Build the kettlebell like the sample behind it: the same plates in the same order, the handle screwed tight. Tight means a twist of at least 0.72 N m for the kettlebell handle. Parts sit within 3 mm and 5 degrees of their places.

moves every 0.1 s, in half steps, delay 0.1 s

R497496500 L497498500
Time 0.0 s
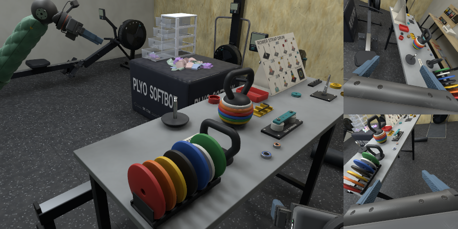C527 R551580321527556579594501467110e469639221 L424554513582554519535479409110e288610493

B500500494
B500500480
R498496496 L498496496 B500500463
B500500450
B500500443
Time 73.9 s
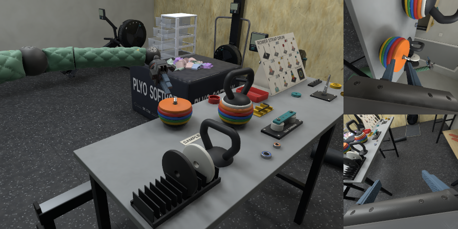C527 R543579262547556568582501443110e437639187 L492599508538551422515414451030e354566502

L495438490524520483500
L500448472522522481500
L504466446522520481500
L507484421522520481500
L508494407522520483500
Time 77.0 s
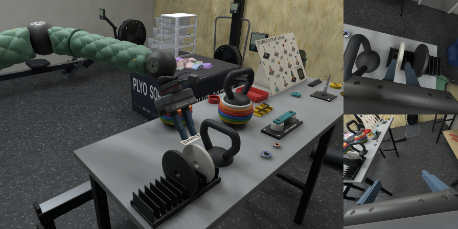C527 R543580262547556568582501443110e437639187 L509600404538582457425500434024e377546489

L518546475
L518542477
L514530482e531516480
L509518488
L501506496
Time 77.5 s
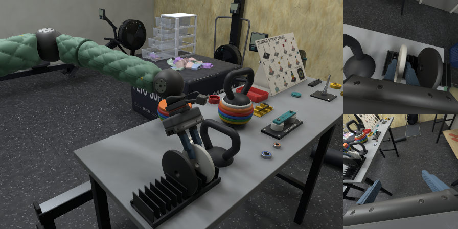C527 R543579262547556568582501443110e437638187 L514610399538582457425500434024e383550485

hold
hold
L498494499500500500476
hold
hold
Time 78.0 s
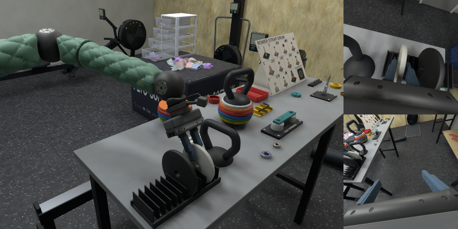C527 R543580262547556568582501443110e437638187 L514610399538582457425500434024e384550485

hold
hold
hold
hold
hold
hold
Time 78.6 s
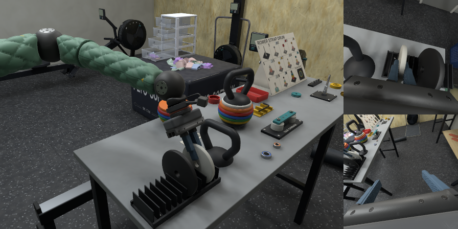C527 R543580262547556568582501443110e437638187 L514610399538582457425500434013e384550485

hold
L492482505
L488466510
L481442516
L474424524
L465416536
L454416547
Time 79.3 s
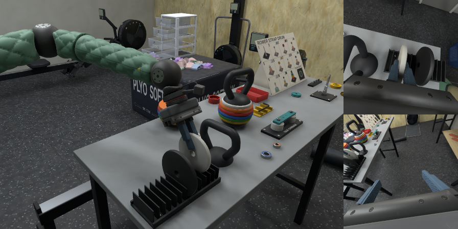C527 R543579262547556568582501443110e437638187 L510599404538582458425500434013e376544489

L452420557498500499500
L453424561493500502500e452486524
L463440569483494506500
L474464574474490511500
L486486570470490516500
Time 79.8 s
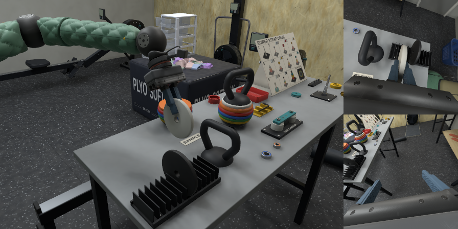C527 R543579261547556568582501443110e437639187 L498581420535580451427491432013e361543497

L495498562468488516500
L499504558468486516500
L498502555468488516500
L495502558468488516500
L497502559468488516500
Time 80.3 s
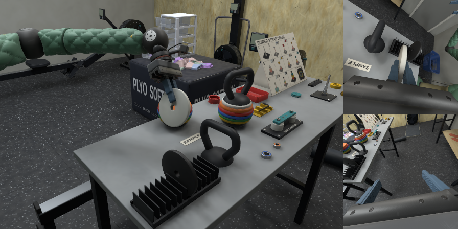C527 R543580262547556568582501443110e437639187 L498583436530568433439459432013e357556500

L497502557468488516500
L499502558468488516500e505542498
L499502558468488516500e503538497
L497502557468488516500e508534497
L497504557468488516500e510538495
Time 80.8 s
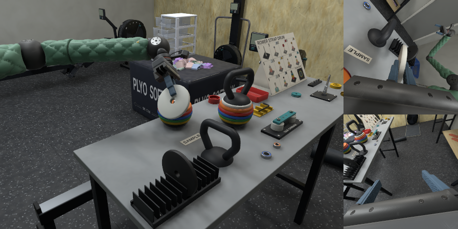C527 R543579262547556568582501443110e437639187 L498585452529551419455432442013e355565501

L499500558468488516500e511540494
L499498558468488516500
L499502559468486518500
L499500558468488516500
L499500558468488516500
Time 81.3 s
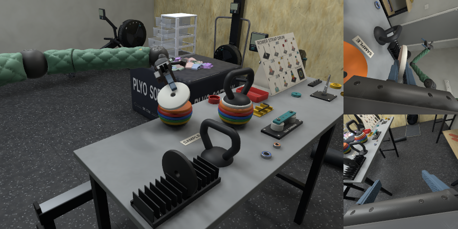C527 R543580262547556568582501443110e437639187 L498587469532531410474412461013e355574501

L499502558468488516500
L501502558468488516500
L501500558468488516500
L499504558468488516500
L500514549473490513500
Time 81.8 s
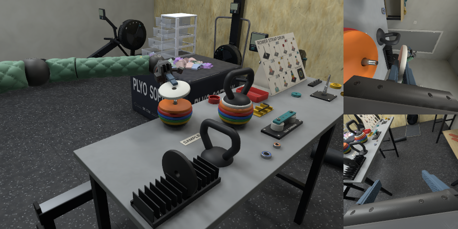C527 R543580262547556568582501443110e437639187 L499589485540510409492401486013e355582499

L499526540476492512500
L500524523484496507500
L497516507493498502500
L498504499
L496498499
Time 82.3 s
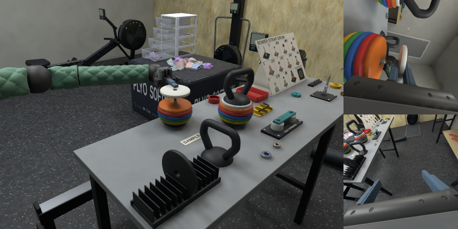C527 R543580262547556568582501443110e437639187 L500596493544501410500400499013e357587498

hold
hold
L497494501
hold
hold
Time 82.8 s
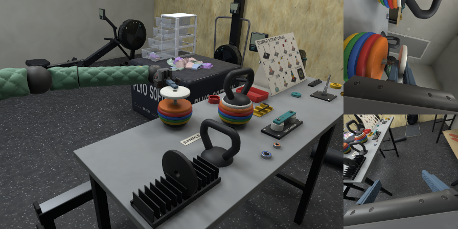C527 R543580262547556568582501443110e437639187 L500597493544501410500400499013e357588498

L498498499496500499500
L497504501
L497510501494500500500
L497510501
L498510499
L498508499498498499515
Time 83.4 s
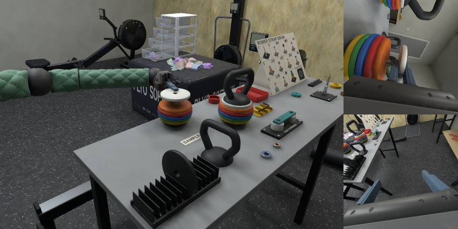C527 R543580262547556568582501443110e437639187 L500600493544500410500400501013e358590497

L496502499
hold
hold
hold
hold
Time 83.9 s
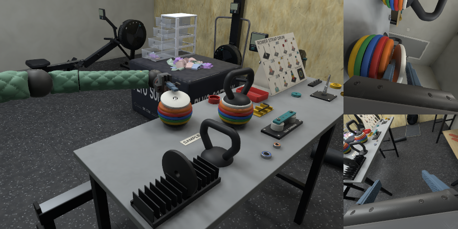C527 R543579262547556568582501443110e437639187 L500602493545500411500400500029e357591497

hold
hold
hold
hold
hold
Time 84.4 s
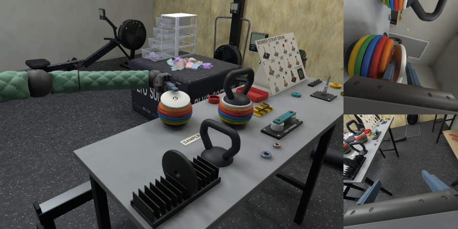C527 R543580262547556568582501443110e437639187 L500602493545499411500400501029e357591497

L496494500504502501500
L496496500511502504500
L497496503520500510500e515462501
L493496506527500513500
L490494515531500514500
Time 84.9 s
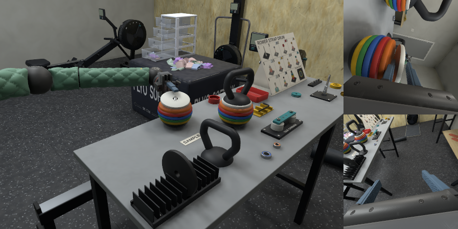C527 R543580262547556568582501443110e437639187 L500602493544510411505400492029e357586498

L484498526532500517500
L476498540532500517500
L472496549533502515500
L472484549532504510500
L476468540533508504500
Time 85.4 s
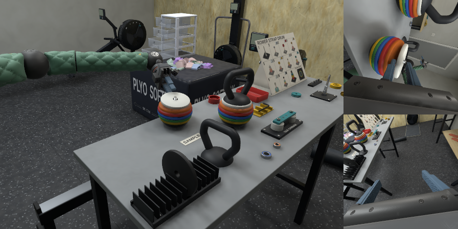C527 R543580262547556568582501443110e437639187 L495602503539545420519411459028e356568501

L482460525532514500500
L492458510534516496500
L498462499533516493500
L499468491533518493500
L503476482533518493500e520456488
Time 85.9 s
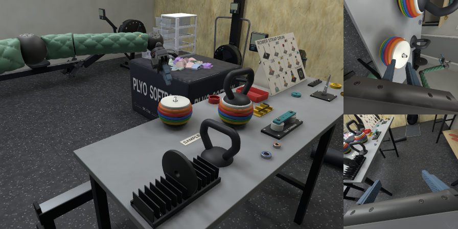C527 R543580262547556568582501443110e437639187 L493592507531567432509427432028e357554500

L507480475533518493500
L511490466532518495500
L514496458532516495500
L515500456533516493500
L515502454533518493500
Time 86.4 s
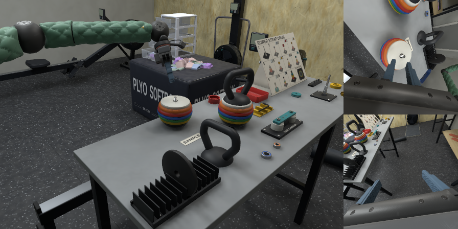C527 R543580262547556568582501443110e437639187 L497590499525584452492452413028e358543499

L516502453533518493500
L519502451533516493500
L519502451533516493500
L520502448533518493500
L520500448532516495500
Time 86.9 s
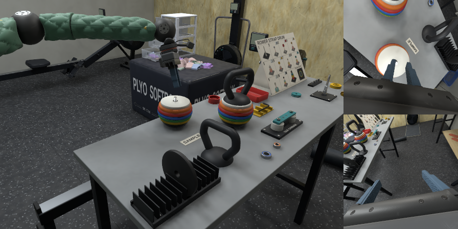C527 R543580262547556568582501443110e437639187 L502591485524594476475482405028e362535495

L522500444532516495500e539464470
L522500442533518493500
L524500438533518493500
L526500437530516494500
L529502430533516493500
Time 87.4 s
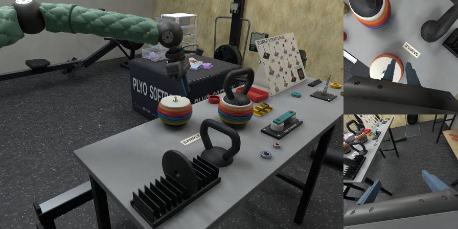C527 R543580262547556568582501443110e437639187 L510592469528596501459513410028e371524488

L530498428533516493500
L531498424533518493500
L532498422533518493500e563468441
L531500420532516495512e566470435
L533498414530516494500e567476432
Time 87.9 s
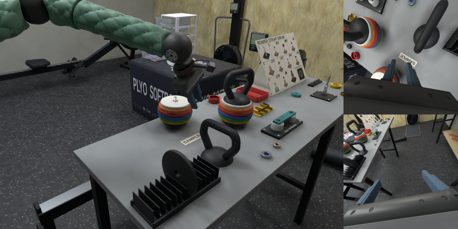C527 R543580262547556568582501443110e437638187 L519593448536590525447542426028e384513474

L537500409528516494527e571482427
L534498417521512495500e565490431
L525498430514508497506
L515500454510504497500
L507498475505502498500
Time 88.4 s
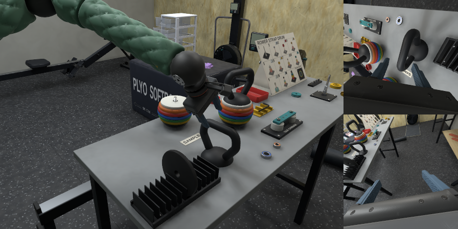C527 R543580262547556568582501443110e437638187 L528594427543582539441558443061e397508459

L501496487
L498496495
hold
hold
L498496499
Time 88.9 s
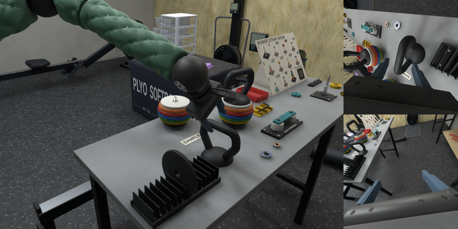C527 R543579262547556568582501443110e437638187 L529594424543581540441559444061e398508457

hold
L497498501
L502506505
L508516512502500501500
L515530517
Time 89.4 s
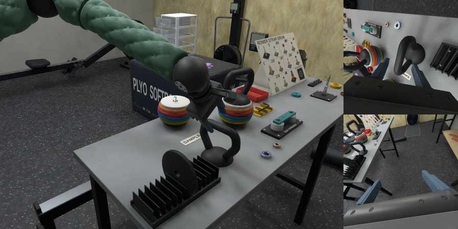C527 R543579262547556568582501443110e437638187 L530595425543581540441559445061e400510457

L520538521
L521540523
L517534522500498500500
L511526515
L507514509
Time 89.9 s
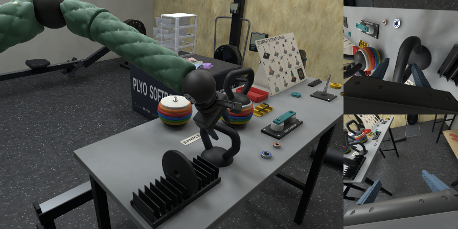C527 R543580262547556568582501443110e437638187 L536606430542581541441559444061e404518457

hold
hold
L497496501500500500460
L497498501500500500460
L498498499500500500460
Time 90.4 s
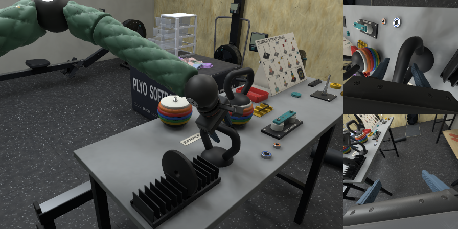C527 R543579262547556568582501443110e437638187 L537608431542581541441559444050e404519457

L498496499500500500460
hold
hold
hold
hold
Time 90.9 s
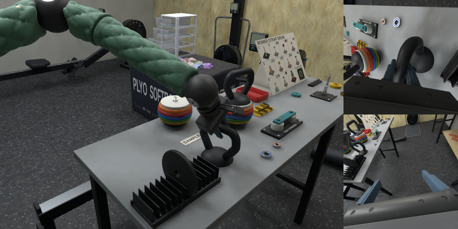C527 R543580262547556568582501443110e437638187 L537608431542581541441559444026e404519456

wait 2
L497478501
L496460500501502498500e501488492
L491430507499504497500e489474500
L483408515499508497500
L471392536501516498500
L463398550501524498500
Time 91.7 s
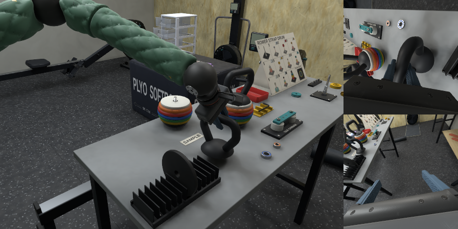C527 R543580262547556568582501443110e437638187 L536598433544581539439558446026e400513459

L460406564501528498500
L459414568501530498500
L459424568501532498500e437500553
L460434564501536498500e439512554
L460452560501538498500e444522551
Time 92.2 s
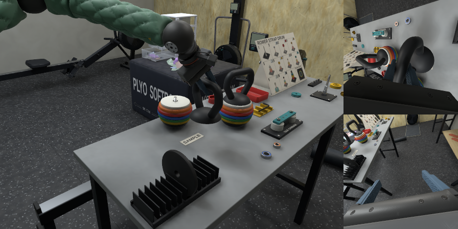C527 R543579262547556568582501443110e437639187 L526575451554581523426559467026e374508479

L461466556501538498500e452532548
L462478554501536498500e459542544
L465484551501536498500e465552542
L462488554501538498500e465556540
L461488556501538498500e467556536
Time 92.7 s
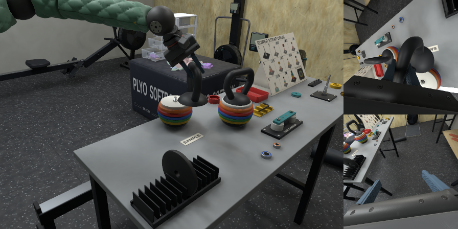C527 R543580262547556568582501443110e437639187 L516571466559581503419559496026e358519492

L456486564501538498500e465560536
L452488569501536498500e469558531
L453492567501530498500e475552525
L458498559501526498500e482546519
L474504535500516500500e496534509
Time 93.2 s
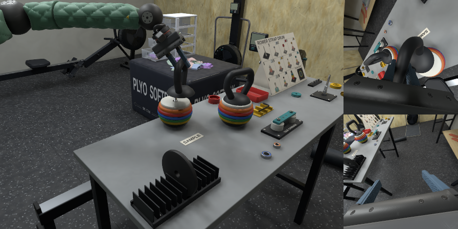C527 R543579262547556568582501443110e437639187 L505572484557581483423559523026e346532501

L489506513500506500500e510522502
L496500499e513514499
L494494498e516508498
Le514504497
hold
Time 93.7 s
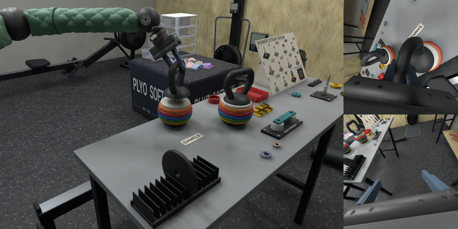C527 R543580262547556568582501443110e437639187 L504575487555581480424559527026e346535502

hold
hold
L494492500
L492498499
L491502501
